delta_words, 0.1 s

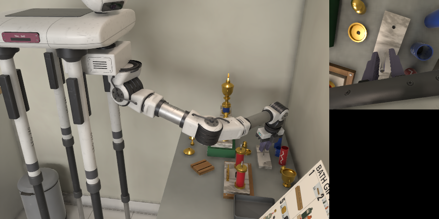R 442 803 1221, -8 97 24, 94 0 33, 21. Base. Camera 856, -1 44 90, 100 3 0

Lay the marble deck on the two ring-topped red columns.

R right 0 tipaway 0 close 21 B500500500
